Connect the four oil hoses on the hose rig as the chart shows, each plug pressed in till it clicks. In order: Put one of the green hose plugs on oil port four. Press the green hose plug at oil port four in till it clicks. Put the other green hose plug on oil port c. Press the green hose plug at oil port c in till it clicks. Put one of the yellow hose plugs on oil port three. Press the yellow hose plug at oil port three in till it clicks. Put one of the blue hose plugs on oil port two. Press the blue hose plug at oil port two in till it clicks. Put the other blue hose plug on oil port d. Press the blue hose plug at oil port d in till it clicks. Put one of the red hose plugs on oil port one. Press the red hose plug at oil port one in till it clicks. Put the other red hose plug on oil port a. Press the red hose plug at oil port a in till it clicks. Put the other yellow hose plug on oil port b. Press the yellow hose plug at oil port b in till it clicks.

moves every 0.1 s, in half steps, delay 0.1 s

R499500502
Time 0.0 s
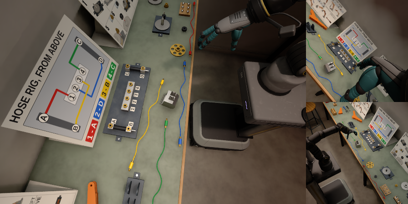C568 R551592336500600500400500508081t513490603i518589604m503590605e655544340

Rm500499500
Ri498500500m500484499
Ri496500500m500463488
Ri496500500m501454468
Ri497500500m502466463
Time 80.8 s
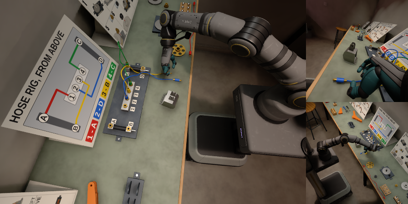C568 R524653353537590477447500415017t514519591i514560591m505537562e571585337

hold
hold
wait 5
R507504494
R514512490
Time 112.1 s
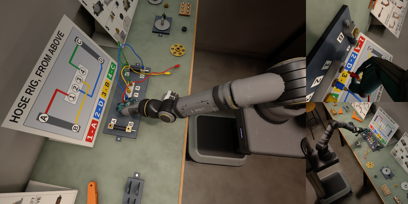C568 R471646312452548574416500445003t516527591i515548592m505538553e574570292

hold
hold
hold
hold
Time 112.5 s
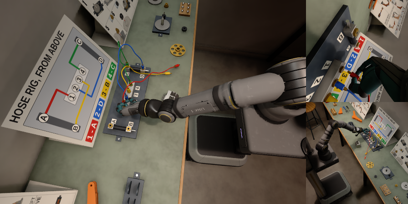C568 R471646312452548574416500445003t516527591i515548592m505538553e574570292

hold
hold
hold
hold
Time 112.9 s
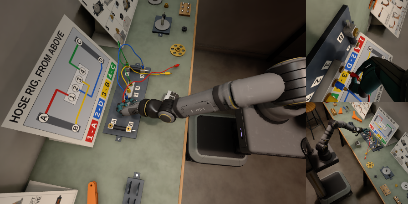C568 R471646312452548574416500445003t516527591i515548592m505538553e574570292

hold
hold
hold
hold
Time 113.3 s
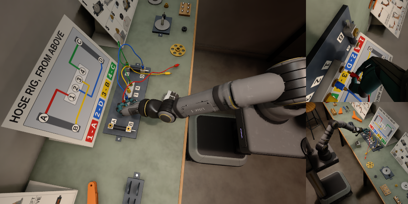C568 R471646312452548574416500445003t516527591i515548592m505538553e574570292

hold
hold
hold
hold
hold
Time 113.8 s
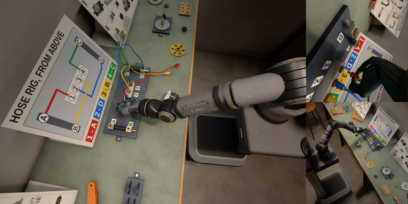C568 R471646312452548574416500445003t516527591i515548592m505538553e574570292

hold
Rt500506497
R500500500502500499500
R498502501505500497500
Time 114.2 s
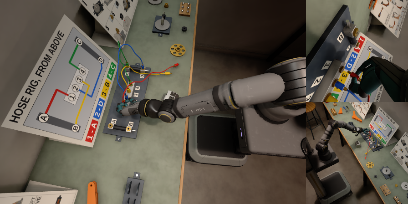C568 R471646312452548574416500445003t516527591i515548592m505538553e574570292

R498504501509500494500
R498508501513500493500
R500512500513500493500
R500512500511500493500
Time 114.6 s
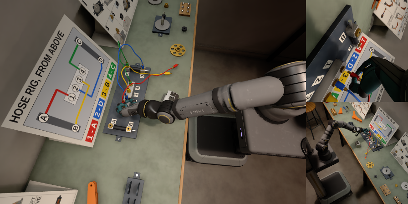C568 R471647312453546576416505445002t516528590i515548592m505538553e574571290

R501508502
hold
R501502502
hold
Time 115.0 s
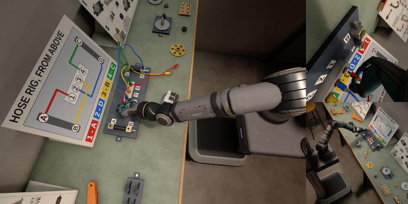C568 R471648312454543578417510446002t516528590i515548592m505538553e574572288

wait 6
R501500504
hold
R501502502
R500504500
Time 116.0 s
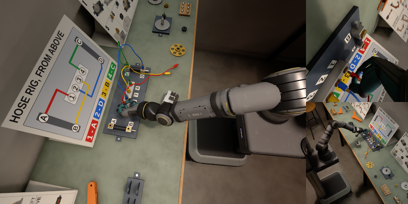C568 R471649312454543578417510446002t516528590i515548592m505538553e574573288

R500506500
R501506502
R501506502
hold
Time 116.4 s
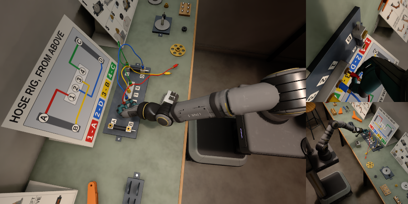C568 R471649312454543578417510446002t516528590i515548592m505538553e573573288

R501504502
Ri501493496
Rt500507497i502492495
Rt500508496i502491494
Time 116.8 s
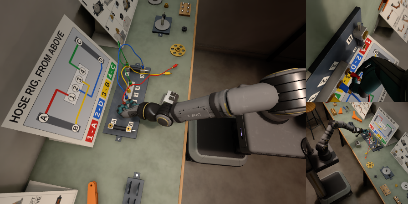C568 R471650312454543578417509446002t515528590i515548592m505538553e573573288

Rt501510496i502490494
Rt501510495i502488493
Rt501511495
hold
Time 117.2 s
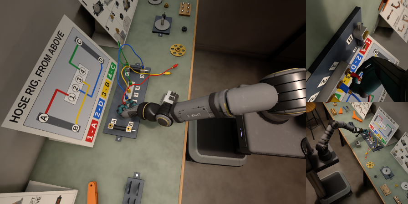C568 R471650312454543578417509446002t515528590i515548592m505538553e573573288

hold
hold
R501504504
R501506504
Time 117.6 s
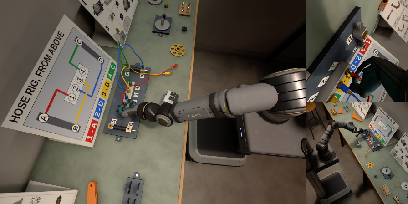C568 R471650312454543578416509446002t515528590i516548592m505538553e573573288

R501510504
R503512503
R503514503
R503514503
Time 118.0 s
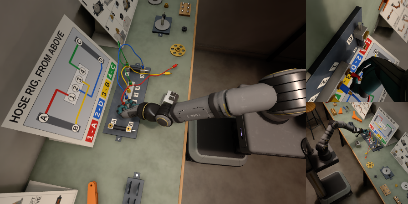C568 R471650312454543578416509446002t514529590i516548592m505538553e573574288

hold
hold
Rt504510495i502487492
hold
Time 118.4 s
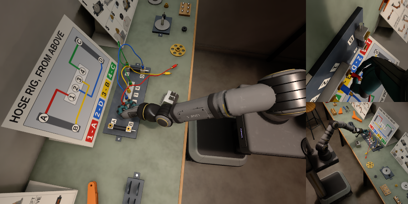C568 R471651312454543578416509446002t513529590i516548592m505538553e572574288

hold
hold
hold
R501506504t503510496i502489494
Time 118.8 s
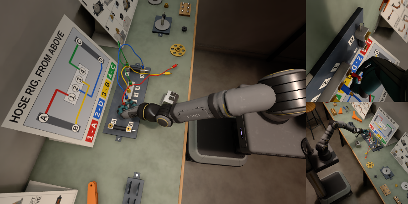C568 R471651312454543578416509446002t514528590i515548592m505538553e572574288

R501504504t501504498i501495497
R501502504t499500500i499500500
Rt499499500i498501500
R501500504t500498500i499501500
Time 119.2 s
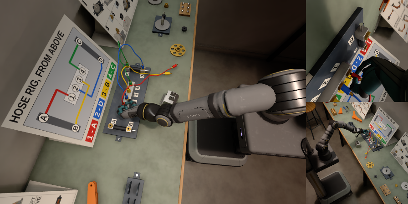C568 R471651312454543578417509446003t514528590i516549592m505538553e572574288

R501498504t501497500i500502499
R501490504497500505500t501495501i500504499
R499482504494500510500t500495500i499506499m500499504
R499476502493500512500t500498500i499504500m500500505
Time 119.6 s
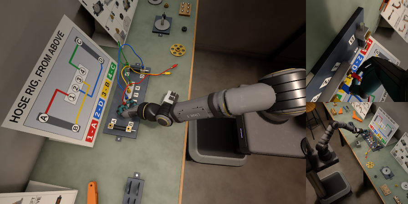C568 R471651312454543578417509446008t514525590i515552592m505538553e573574289

R497474503493500512500t500501500m500500506
R499482502m500500505
R499490502497500505500m500499504
hold
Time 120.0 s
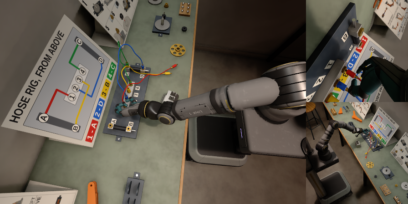C568 R471647313451543576416501446010t514523590i514556592m505537559e573571291

Rm500500502
hold
Rt501502500i501497500
R501500504t501504500i501495500
Ri501495500
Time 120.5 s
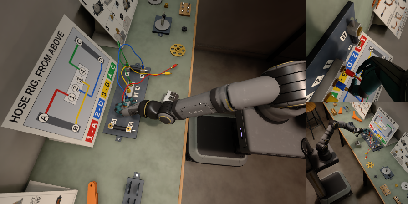C568 R471647313451543576416500446008t514525590i515554592m505537562e573571291

Rt500503500i500495500
Ri500495500
Rt500502500i500495500
Rt500502500i501495500
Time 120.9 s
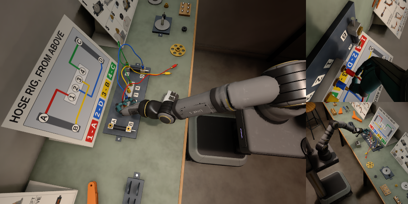C568 R471647313451543576416500446001t515528590i515548592m506537562e573571291

Rt500503500i501495499
Rt500500499i500499499
Rt500503498i500496498m500500499
Rt501506497i501494496m500500497
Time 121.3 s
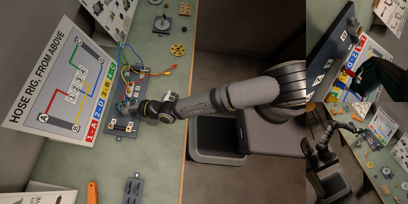C568 R471647313451543576416500446000t515529590i516545592m506537562e573571291

Rt501507497i502493496
Ri501494497m500500497
R502500499m500500497
R501502498
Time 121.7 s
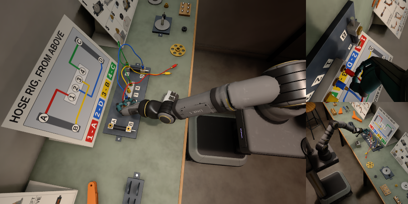C568 R471647313451543576416500446000t515530590i516544592m506537559e573571291

R499502498m500500497
R500506500
R500510500
R501514502m500500498
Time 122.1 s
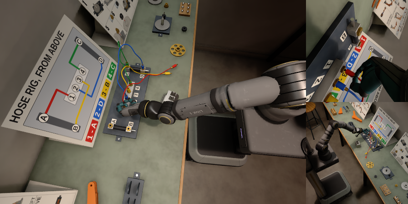C568 R471647313451543576416500446000t515530590i516544592m506537556e573571291

R501518502
R501520502
R501520502m500501498
R501522502
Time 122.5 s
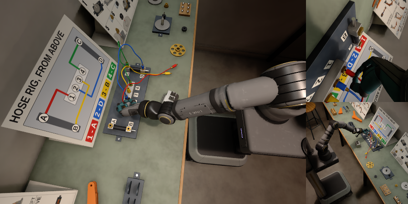C568 R471647313451543576416499446000t514530590i516544592m506537554e573572291

hold
R502522499
hold
hold
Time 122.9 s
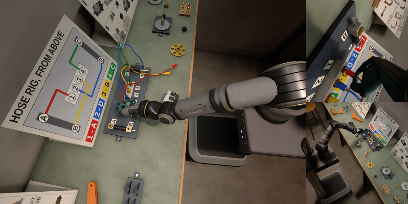C568 R470647313450543576416499446000t514530590i516544591m506538552e573572291

R503514497
R505506497e504498491
R505504497
hold
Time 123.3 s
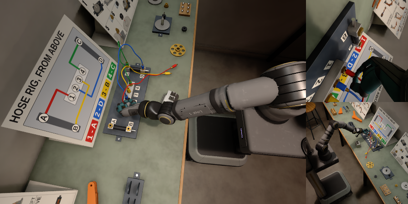C568 R471647312451543576416500446000t514530590i516544592m506538552e573572291

R502508499
R500510500
R500512500
R500516500
R500518500
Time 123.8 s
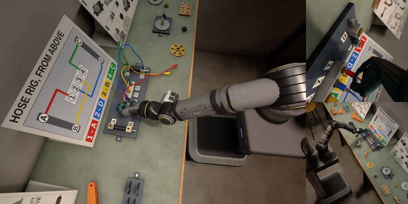C568 R471647312451543576416500446000t515530590i516544592m506538552e573572290

R502520499
R502522501
R501516502
hold
